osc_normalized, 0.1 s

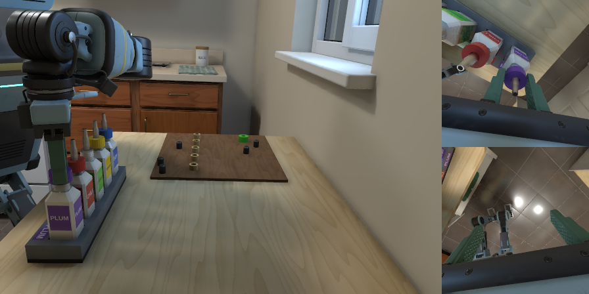R 357 -279 1041, 0 0 -100, 0 -100 0, 110. L 553 -56 927, 0 0 -100, 85 -52 0, 33. Base. Camera 1062 -317 1153, -56 76 -32, 80 60 4

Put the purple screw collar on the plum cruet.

[0.000, 0.000, 0.000, 0.000, 0.000, 0.000, -1.00, 0.006, 0.000, -0.001, -0.002, -0.003, -0.350, 0.65, 0.000, 0.000, 0.000]
